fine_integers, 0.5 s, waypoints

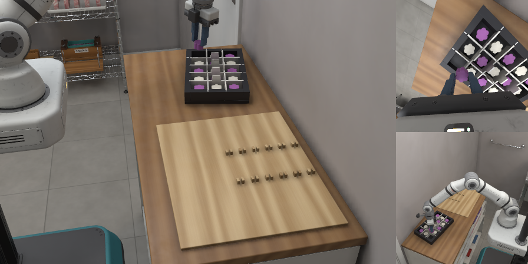R 596 301 107, -7 9 -99, 55 -83 -11, 31. Base. Camera 325 -1080 723, 15 80 -57, 98 -19 -1
59614,30087,10737,-29060,-8704,603,3126,0,0,0

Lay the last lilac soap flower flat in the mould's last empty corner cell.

59918,32853,9697,-28996,-8719,558,2727,15,0,0
